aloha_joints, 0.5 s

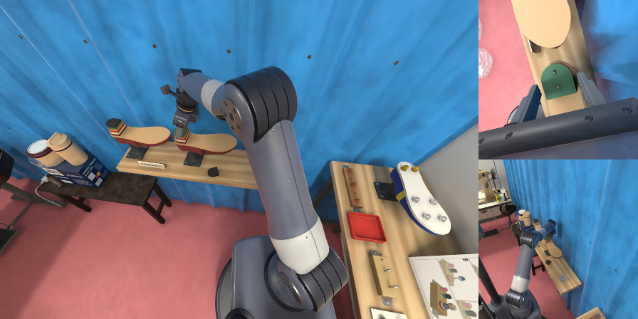R joints -34 44 61 19 61 -56, 529 388 1054, 5 37 -93, 99 -13 0, 59. Torso joints 540. Camera 15 156 1556, 60 1 -80, 2 -100 0
[-0.588, 0.769, 1.062, 0.325, 1.070, -0.973, 0.53, 0.540]

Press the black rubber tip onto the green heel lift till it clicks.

[-0.626, 0.605, 1.293, 0.283, 0.870, -0.678, 0.53, 0.540]
